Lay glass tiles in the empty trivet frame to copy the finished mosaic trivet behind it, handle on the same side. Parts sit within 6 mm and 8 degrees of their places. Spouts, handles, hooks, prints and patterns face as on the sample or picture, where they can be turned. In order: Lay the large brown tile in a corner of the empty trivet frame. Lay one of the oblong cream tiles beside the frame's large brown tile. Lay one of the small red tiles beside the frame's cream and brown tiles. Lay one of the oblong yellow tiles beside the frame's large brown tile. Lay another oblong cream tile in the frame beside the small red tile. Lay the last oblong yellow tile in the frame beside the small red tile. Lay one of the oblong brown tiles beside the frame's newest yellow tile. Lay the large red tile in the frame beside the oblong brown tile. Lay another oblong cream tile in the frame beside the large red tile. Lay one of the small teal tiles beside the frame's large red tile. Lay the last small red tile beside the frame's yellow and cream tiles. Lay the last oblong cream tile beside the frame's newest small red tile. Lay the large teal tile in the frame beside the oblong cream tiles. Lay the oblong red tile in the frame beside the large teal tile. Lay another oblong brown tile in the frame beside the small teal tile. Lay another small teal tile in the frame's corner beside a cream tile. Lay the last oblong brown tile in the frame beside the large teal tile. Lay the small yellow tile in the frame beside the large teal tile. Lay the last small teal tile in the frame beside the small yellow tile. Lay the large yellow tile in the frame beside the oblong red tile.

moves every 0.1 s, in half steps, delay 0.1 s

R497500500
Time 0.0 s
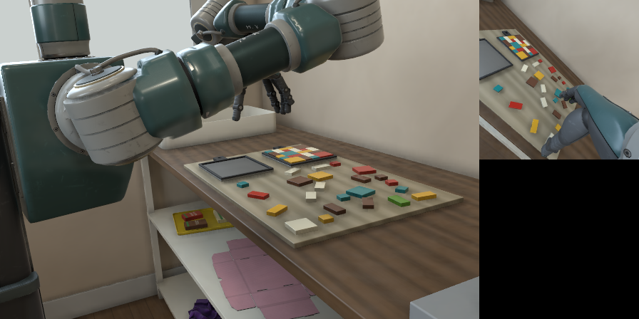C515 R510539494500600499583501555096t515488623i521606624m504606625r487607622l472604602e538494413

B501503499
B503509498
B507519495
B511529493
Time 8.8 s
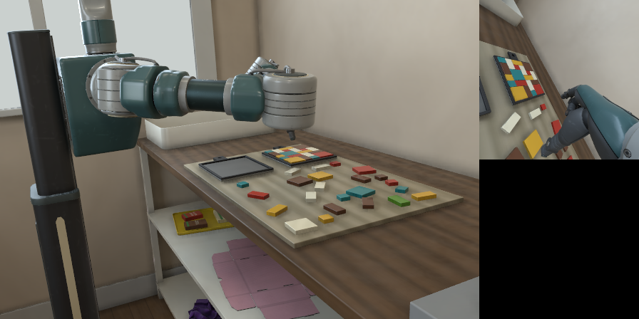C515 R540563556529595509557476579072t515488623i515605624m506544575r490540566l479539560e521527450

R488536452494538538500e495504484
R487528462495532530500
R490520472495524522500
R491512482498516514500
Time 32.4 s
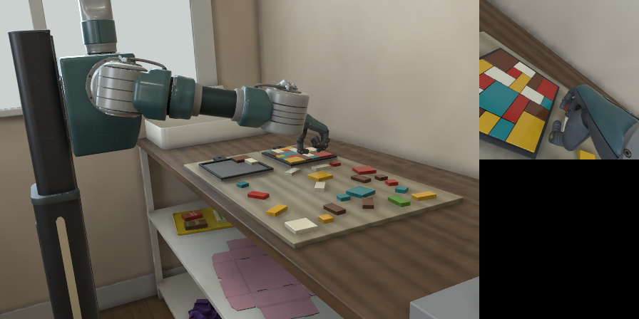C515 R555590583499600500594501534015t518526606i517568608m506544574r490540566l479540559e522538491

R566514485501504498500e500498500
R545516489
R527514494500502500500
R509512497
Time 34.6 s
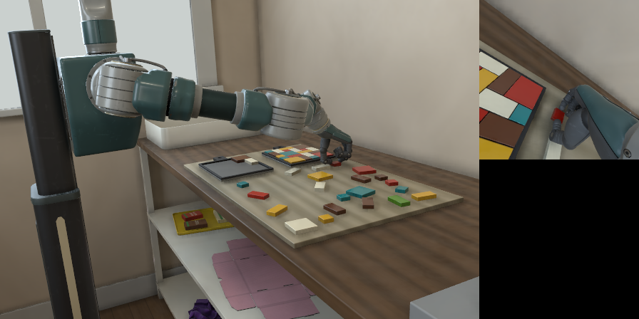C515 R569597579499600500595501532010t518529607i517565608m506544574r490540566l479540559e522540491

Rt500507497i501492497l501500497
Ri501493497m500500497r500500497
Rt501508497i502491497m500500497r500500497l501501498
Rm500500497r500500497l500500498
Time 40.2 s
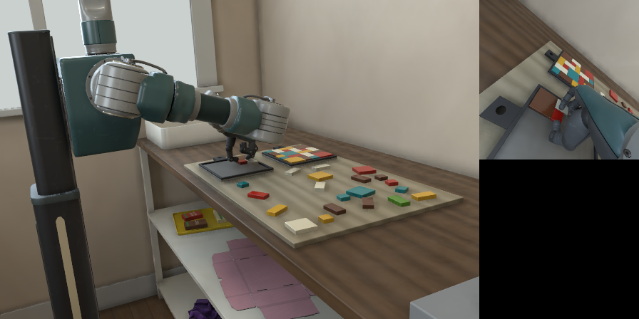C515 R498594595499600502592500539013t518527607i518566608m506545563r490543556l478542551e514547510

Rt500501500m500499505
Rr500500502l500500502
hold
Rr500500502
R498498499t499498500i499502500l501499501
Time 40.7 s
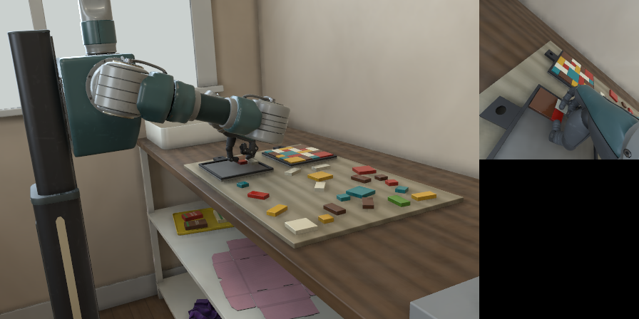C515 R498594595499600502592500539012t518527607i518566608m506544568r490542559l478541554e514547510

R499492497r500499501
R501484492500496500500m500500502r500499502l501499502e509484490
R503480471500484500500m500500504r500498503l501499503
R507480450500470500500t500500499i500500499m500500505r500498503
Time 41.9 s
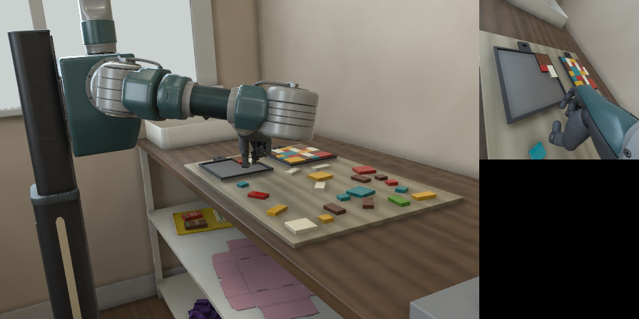C515 R505588555499600500538500593015t517526606i517568607m506544574r490540565l479539559e522534457

R519500393500438500500e448450379
R517500399498442499500e448458400
R518500403499444497500
R518504403500444500500
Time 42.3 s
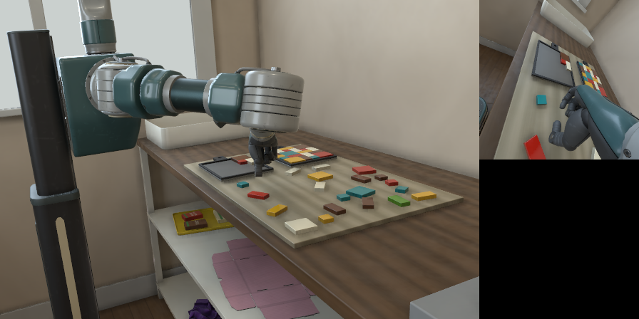C515 R508588533499600500496500600015t517526606i517568607m506544574r490540565l479539559e512524431

R519506401498442499500
R519506395498438499500
R517508392498436499500
R517510394500438500500
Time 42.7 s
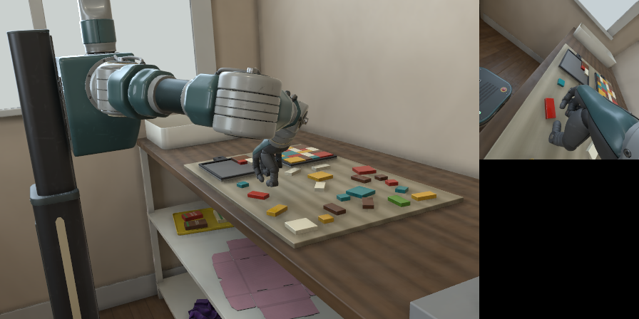C515 R512589512499600500457500590015t517526606i517568607m506544574r490540565l479539559e502523418

R514514404498442499500
R513516420498452499500
R508518442496464501500
R505516464496478501500
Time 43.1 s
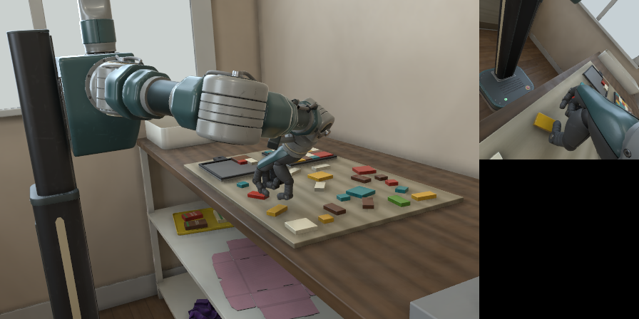C515 R515592494499600501428499569015t517526606i517568607m506544574r490540565l479539559e496524413

R502512482498488499500
hold
hold
R497500501
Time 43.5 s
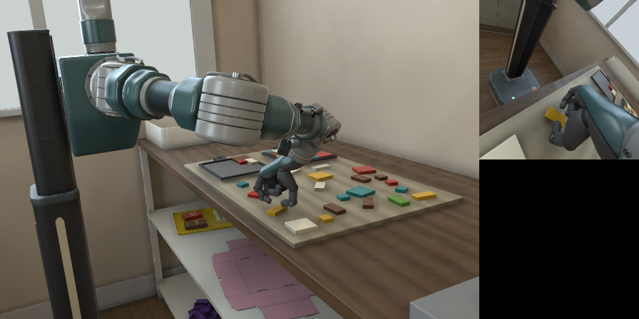C515 R516594490499600500423499563015t517526606i517568607m506544574r490540565l479539559e496524412

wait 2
R497506501
R497512503497502501500
R497514503
R499512502
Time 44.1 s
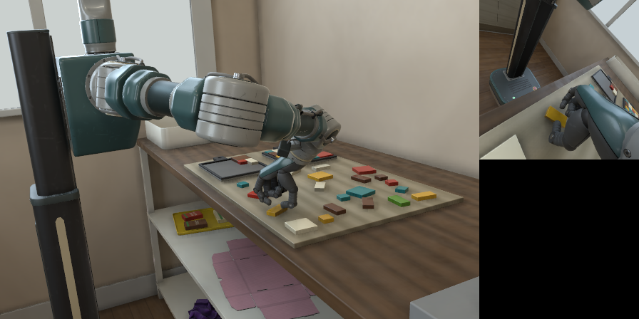C515 R516595490499600499423499564015t517526606i517568607m506544574r490540565l479539559e496524413

R499508502
R497502501
hold
hold
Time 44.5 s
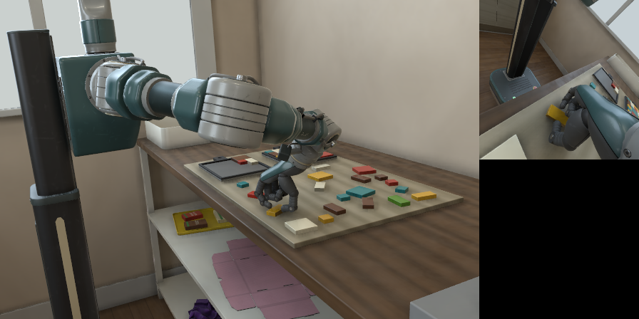C515 R516597491499600499423500564015t517526606i517568607m506544574r490540565l479539559e497525413

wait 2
Rt500502500i500498500
Rt500505500i500495500
hold
Ri500495500
Rt500499500i500499500
Rt501502498i501496498m500500498r500501499l500500499
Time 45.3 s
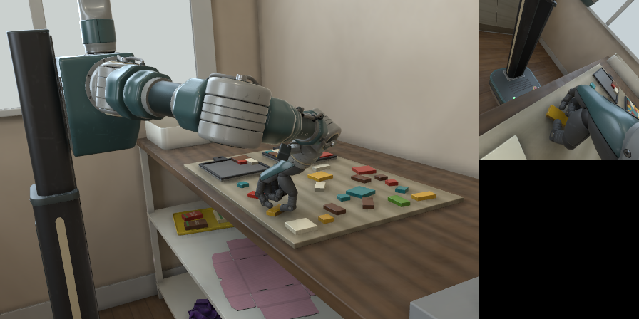C515 R516597491499600499423500564010t517529607i517565608m506544574r490540565l479539559e497525413

Rt500505497i501494496m500500497r500500497l500500497
Rt500507497i501493496m500500497l501500497
Rt500508497i501492497m500500497r500500497
Rm500500497r500500497l501501498
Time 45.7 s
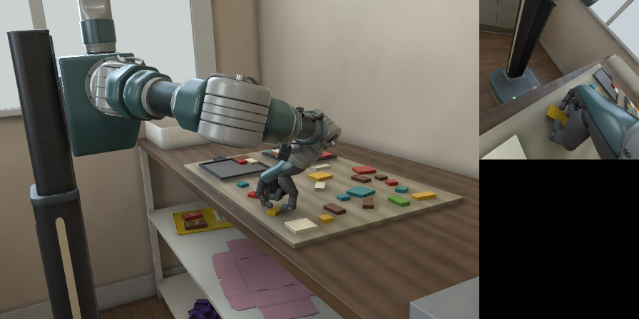C515 R516597490499600499423500564010t518529606i518565607m506544571r490540563l479539557e497525413

R497500501m500500497l500500498
Rm500500497r500500497l500500498
Rm500500497r500500497l500500498
hold
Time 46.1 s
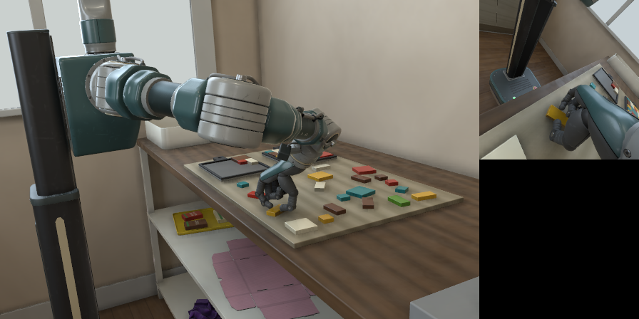C515 R516597490499600499423500564010t517529606i518564608m506544568r490540560l479540554e497525413

R497496501m500500497r500501498l500501498
R497486501
R494476511500502500500e501488498
R488470530500504500500m500501498r499501499l500501499
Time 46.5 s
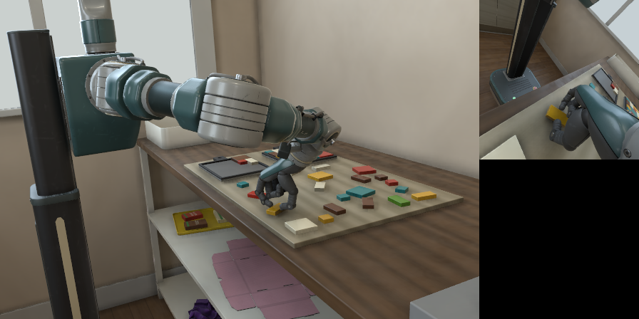C515 R516595491498600499423500564010t517529607i517564608m506544565r491541557l479541552e497525413

R480470557501506498500
R473474579500508500500
R470478595500510500500i502491496r500501499
R467482605500512500500
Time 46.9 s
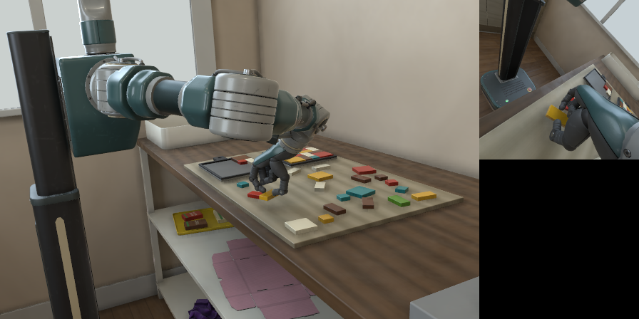C515 R512590503499600499427500568011t517529607i517564608m506545563r490541557l478542552e500524417

R463486610502514501500e551498564
R464488613503514499500
R465490611503512499500
R463492610502512501500
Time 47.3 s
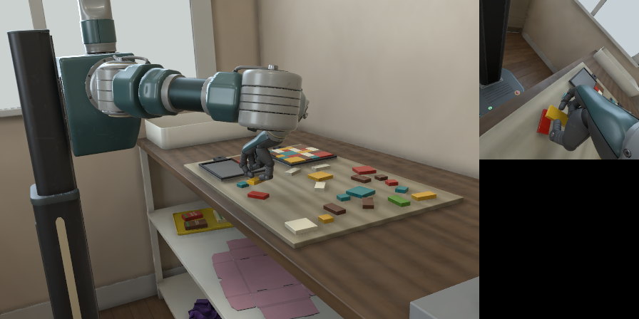C515 R506588525499600499433500574010t517529607i518564608m506545563r490542556l478542551e511523430

R463494610502514501500e544498587
R464494613500514500500e541492595
R465496611501514498500e535490601
R463498610502514501500e528494605
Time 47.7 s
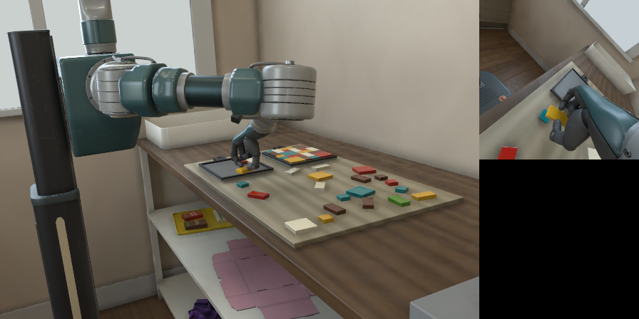C515 R499586547499600499440500580010t517529607i518564608m506545563r490542556l478542551e520523448

R465498611502514501500e521496607
R465498611502512501500
R465500611501512498500
R463502610501514498500
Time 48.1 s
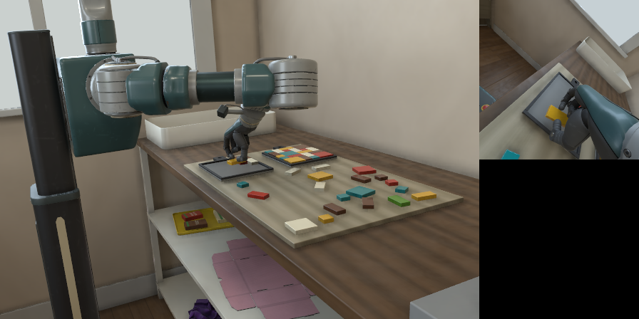C515 R493586570498600499447500585010t517529607i518564608m506545563r490542556l478542551e525522470

R464504608501514498500e492494611
R465504604502512501500e484496602
R470506593502510501500
R475506578503510499500
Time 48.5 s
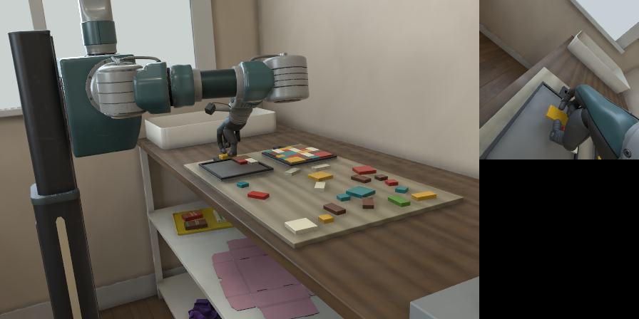C515 R486587592499600499455500589010t517529607i518564608m506545563r490542556l478542551e524521493

R483514555501508498500
R489510536
R492508518
R496504507
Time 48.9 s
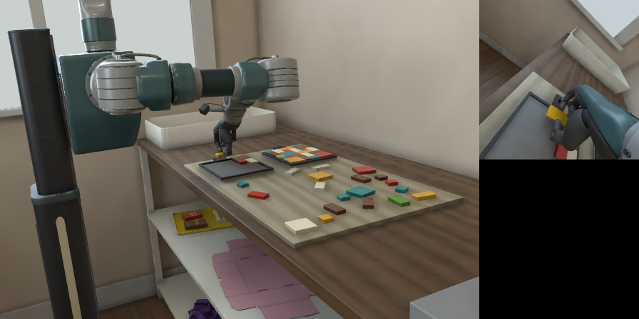C515 R483590602499600499459500591010t517529607i518564608m506545563r490542556l478542551e521523505

hold
hold
hold
R499508502500504500500
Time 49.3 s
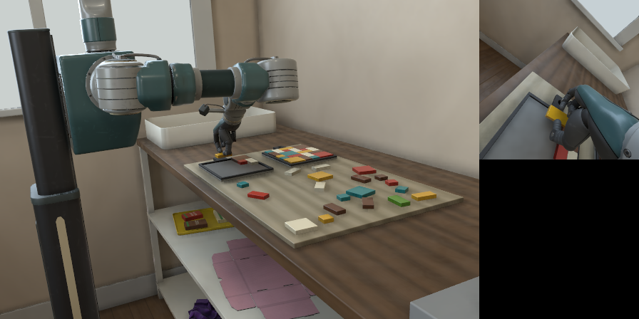C515 R483590603499600500459500591010t517529607i518564608m506545563r490542556l478542551e520523506

R501516503500508500500
R502522501
R500522500
R499518502
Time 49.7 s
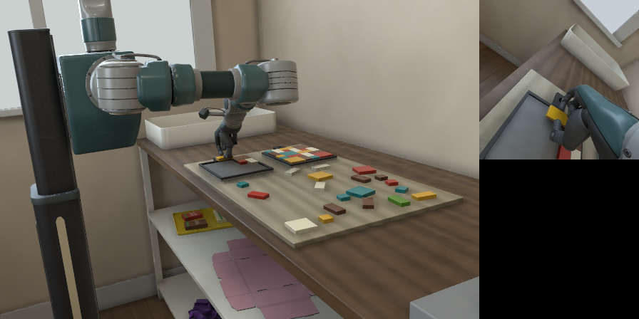C515 R484593603499600500462500593010t517529607i518564608m506545563r490542556l478542551e520524506

R498510506
R498504506
hold
hold
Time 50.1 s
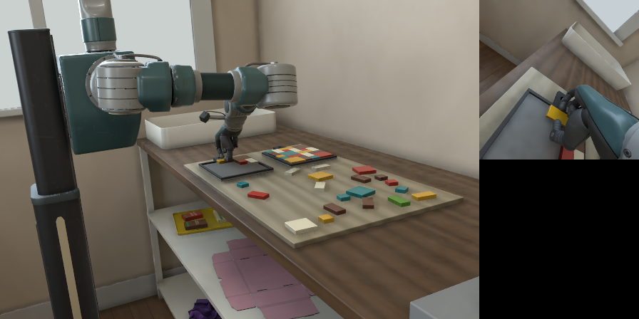C515 R484595604499600500462500593010t517529607i518564608m506545563r490542556l478542551e520526507

hold
Rt500504498i500496498
Rt500499500i500499500
Ri500501500
R498500499t500498500i500502500
hold
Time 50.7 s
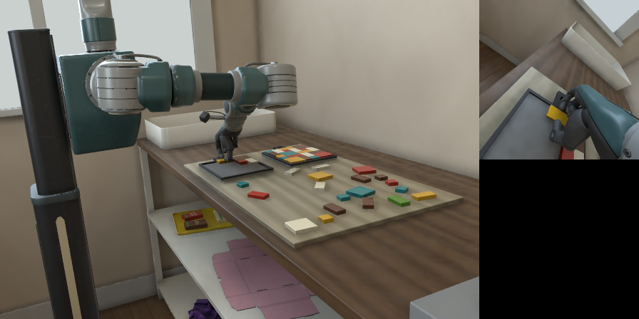C515 R484595604499600500462500593012t517528607i518565608m506545563r490542556l478542551e520526507

Rt500499500m500499505r500499502l500499503
Rt500501500m500500506r500498506
R498498499t500499500i500502500m500500507r500499505l501497504
R498492499i499502500m500500506l501499505
R503484497m500499505r500500502
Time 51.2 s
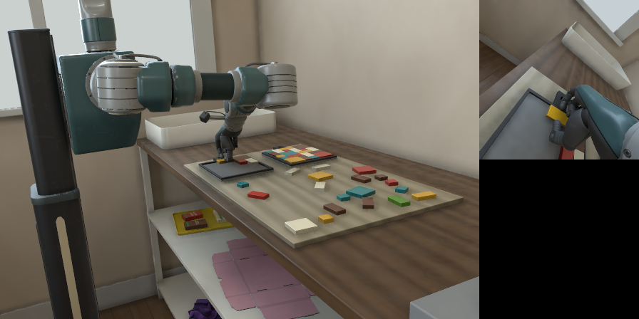C515 R484595604499600500462500593013t517527607i518566608m506544569r490540561l478540554e520526507

R522480490r500500502
R543478482m500500502r500500502l500500502
R565482472r500500502
R580486465r500500502e514502448
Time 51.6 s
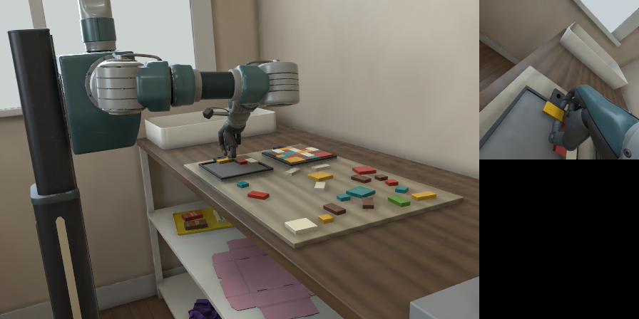C515 R488592602499600500462500593014t517526607i517568608m506543573r490540563l479540558e521525503

R593490458r500500502e514504443
R599490458e511510447
R602496457498498499500r500500501e507516452
R602498457e504514459
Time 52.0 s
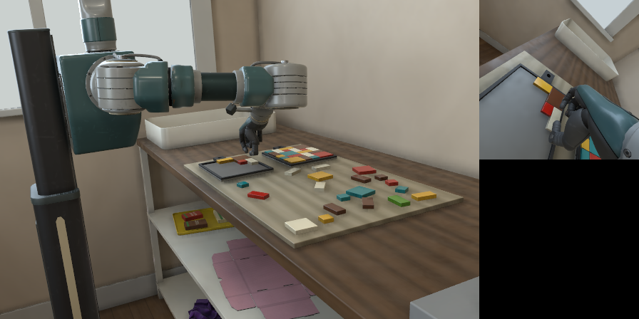C515 R506589594499600500462500593015t517526607i517568608m506544574r490540565l479539559e524526492

R600500456e503514465
R600500456e502512473
R600502456
R599506458
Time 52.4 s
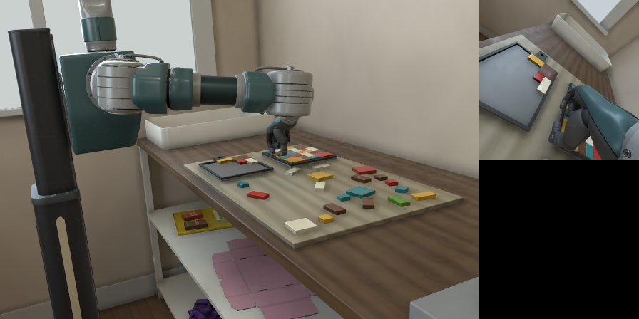C515 R527589585499600499461500592015t517526607i517568608m506544574r490540566l479539559e525528485

R597508459500498500500
R589510463
R573514469
R554514475
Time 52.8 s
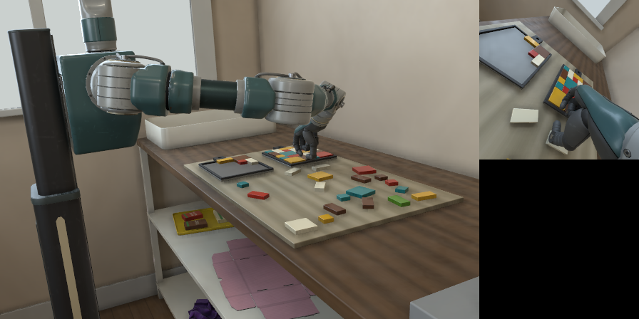C515 R547591576498600499460500592015t517526607i517568608m506544574r490540566l479539559e524532483

R535516484
R519514491
hold
hold
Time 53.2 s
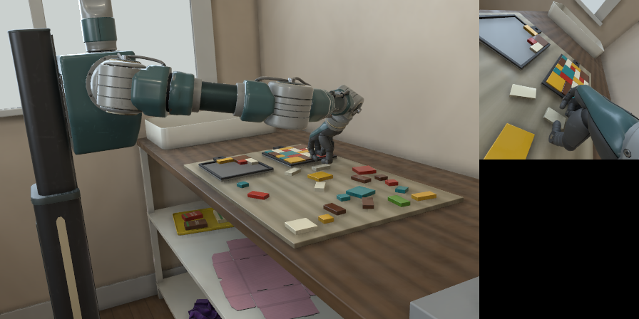C515 R556594572498600499460500592015t517526607i517568608m506544574r490540566l479539559e524534485

R497498501
hold
hold
R496506501
R495512503
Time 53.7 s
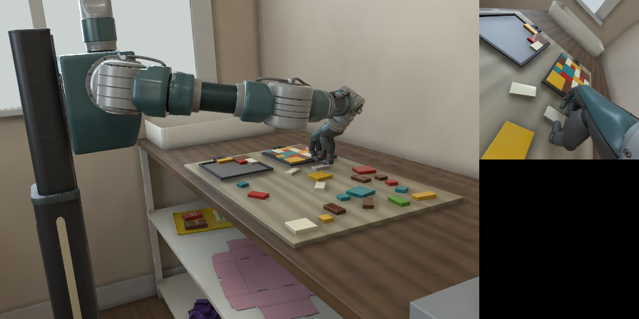C515 R557595572499600499460500592015t517526607i517568608m506544574r490540566l479539559e524534486

R495516503498498499500e497500510
R497512501
R498506499
hold
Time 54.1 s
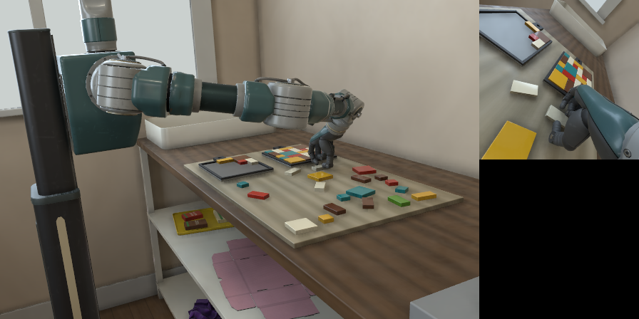C515 R556597572499600498459501591015t517526607i517568608m506544574r490540566l479539559e523534487

hold
hold
Rt500503500i500497500
Rt500505500i501494500
hold
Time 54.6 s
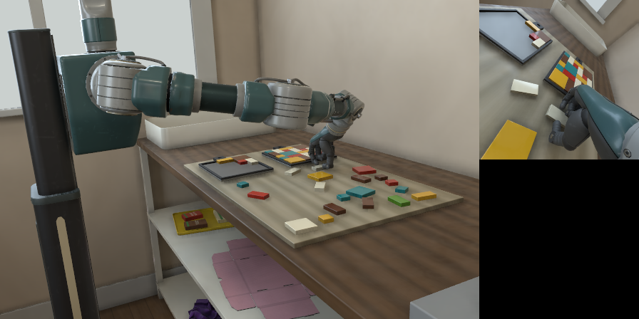C515 R556598572499600498459501591013t517527607i517567608m506544574r490540566l479539559e523534487

Ri501494500
Rt500500499i500498499
Rt500503498i501495497m500500498r500500498l500500498
Rt500507496i501493495m500500497r500500497l501500497
Rm500500497
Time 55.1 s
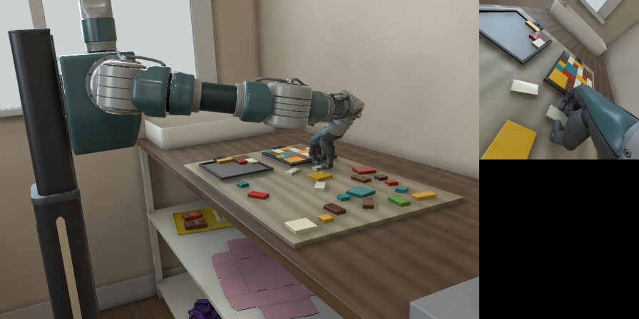C515 R556597572499600498459501591011t517528607i518564608m507544574r490540566l479539559e523534487

Rt501509496i502491496m500500497r500500497l501501497
Rm500500497r500500497
Rm500500497l500500498
Ri501491496m500500497r500500497l500500498
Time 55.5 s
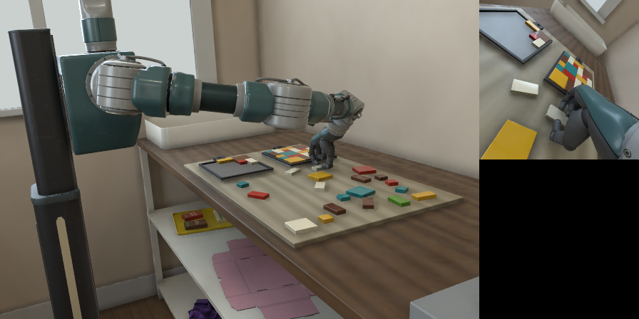C515 R556598572499600498459501591010t518529607i518564608m507544570r490540562l479540555e523534487

hold
Rm500500497r500501497l500501498
hold
Rm500500497l500501498
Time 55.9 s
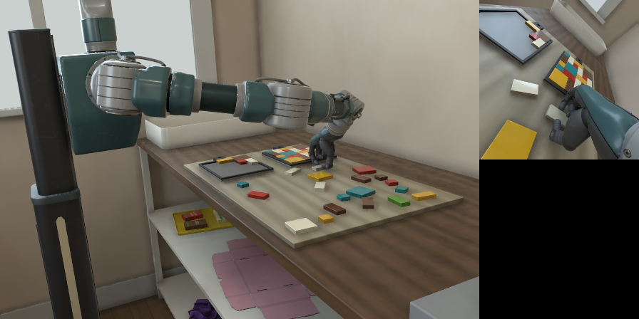C515 R556598572499600498459501591010t518529607i518564608m507544566r490540559l479540553e523534487

R496500501m500501498r499501498
hold
hold
Rm500500499r500502499
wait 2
R496490501
R493480502501502498500
